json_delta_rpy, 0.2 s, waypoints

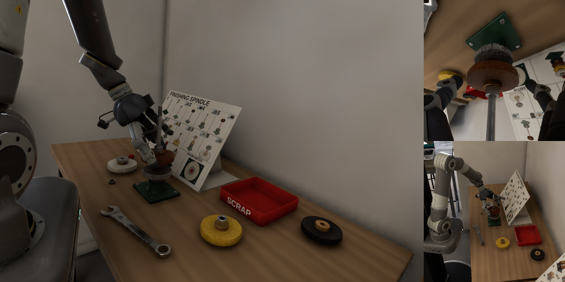R 353 344 129, 51 -22 -84, 39 92 0, 118, tips 0 -71 176, 30 125 157, 0 70 178, -30 125 157. Camera 199 -324 374, 42 86 -28, 91 -41 11

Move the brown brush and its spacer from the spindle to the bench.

{"arm": {"position": {"x": -0.6, "y": -0.6, "z": -10.3}, "rotation": {"roll": 0.2, "pitch": 0.2, "yaw": 0.2}, "grip": 0.78, "thumb": {"thumb_x": 0.0, "thumb_y": 0.0, "thumb_z": -0.1}, "index": {"index_x": 0.0, "index_y": 0.0, "index_z": 0.2}, "middle": {"middle_x": 0.0, "middle_y": -0.6, "middle_z": -0.3}, "ring": {"ring_x": 0.0, "ring_y": 0.0, "ring_z": 0.2}}}
